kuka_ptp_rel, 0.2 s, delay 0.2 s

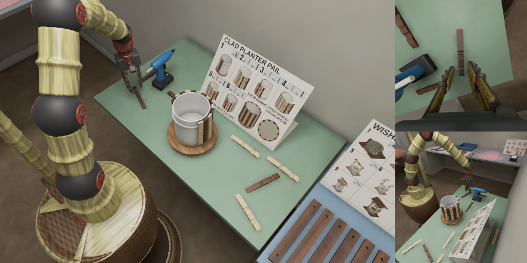R joints -38 19 18 101 0 41 -32, 463 342 57, 0 0 -100, -94 34 0, 37. Torso joints 123. Base. Camera 23 -472 1001, 40 38 -83, 69 -72 0

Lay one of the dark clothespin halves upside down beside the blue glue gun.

PTP_REL {A1 -0.27, A2 0.66, A3 -0.10, A4 -0.80, A5 0.03, A6 0.17, A7 0.25}
GRIP(39.8)
